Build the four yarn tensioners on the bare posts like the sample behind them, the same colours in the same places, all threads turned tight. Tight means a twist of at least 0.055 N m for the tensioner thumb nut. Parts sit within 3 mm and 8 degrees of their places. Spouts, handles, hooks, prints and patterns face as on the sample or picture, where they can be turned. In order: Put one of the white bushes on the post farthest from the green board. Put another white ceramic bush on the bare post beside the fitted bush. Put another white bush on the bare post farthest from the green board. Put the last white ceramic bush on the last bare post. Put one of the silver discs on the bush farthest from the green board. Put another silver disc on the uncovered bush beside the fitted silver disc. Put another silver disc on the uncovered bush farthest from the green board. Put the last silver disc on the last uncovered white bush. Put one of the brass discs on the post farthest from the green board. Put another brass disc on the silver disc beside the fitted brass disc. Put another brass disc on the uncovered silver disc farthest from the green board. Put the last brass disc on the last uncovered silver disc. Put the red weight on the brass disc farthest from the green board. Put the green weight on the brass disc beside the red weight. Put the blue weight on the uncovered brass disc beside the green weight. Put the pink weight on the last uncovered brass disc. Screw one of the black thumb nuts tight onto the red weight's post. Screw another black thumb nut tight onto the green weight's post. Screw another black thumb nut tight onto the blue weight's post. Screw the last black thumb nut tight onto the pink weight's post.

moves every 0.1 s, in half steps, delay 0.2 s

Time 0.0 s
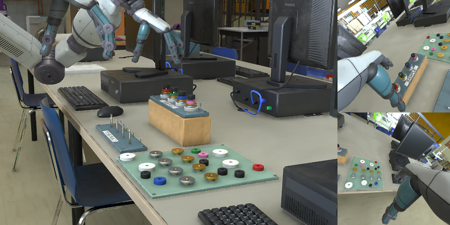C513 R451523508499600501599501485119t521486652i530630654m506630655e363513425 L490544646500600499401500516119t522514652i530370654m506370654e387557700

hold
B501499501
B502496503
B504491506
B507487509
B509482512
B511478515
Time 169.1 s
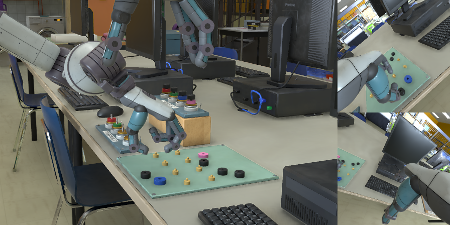C513 R495518437499600500598501520119t521486652i530630654m506630655e393484347 L495588521503600500401503483021t524470634i525413635m509445593e422552623

L504532489
L501518498
L500510500
hold
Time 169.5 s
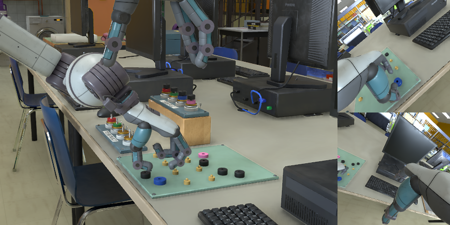C513 R495518437499600501598501520119t521486652i530630654m506630655e393483347 L496595516503600501401503483021t524470634i525413635m509445593e423555619

L500502500
hold
hold
hold
Le516476509
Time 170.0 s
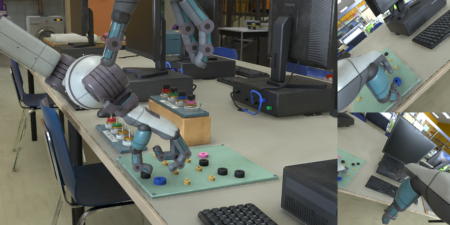C513 R495518437499600501598501520119t521486652i530630654m506630655e393483347 L496595516503600500402503483021t524470634i525413635m509445593e422555619

Le528452515
Le532442517
Le531442515
Le532442513
Le531440510
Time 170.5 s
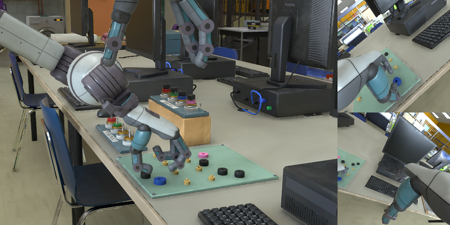C513 R495518437499600501598501520119t521486652i530630654m506630655e393483347 L496596516504600501402504483021t524470634i525413635m509445593e428544622

Le528442506
hold
Le508484502
hold
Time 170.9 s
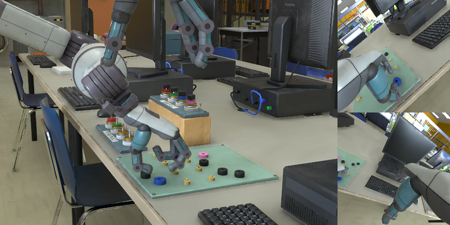C513 R495518437499600501598501520119t521486652i530630654m506630655e393483347 L496595516504600501402504483021t524470634i525413635m509445593e434534623

hold
hold
L500512500
L500524500
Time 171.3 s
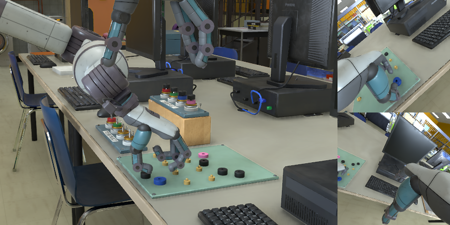C513 R495518437499600501598501520119t521486652i530630654m506630655e393484347 L496595516503600501402503483021t524470634i525413635m509445593e434533623

L500532500
L500530500
L500522500
L500512500
